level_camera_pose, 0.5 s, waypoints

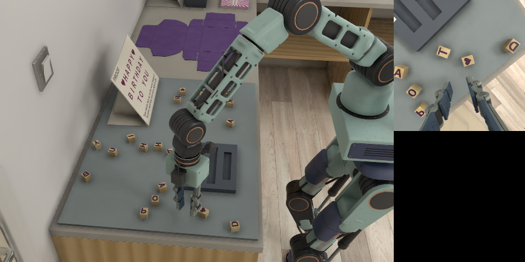R -19 920 752, -1 100 0, 85 1 -53, 32. Base. Camera 1793, 1 65 76, 100 -1 0
R495730438499600500585501447032 B500500500

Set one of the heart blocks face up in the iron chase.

R503732441499600500588501453032
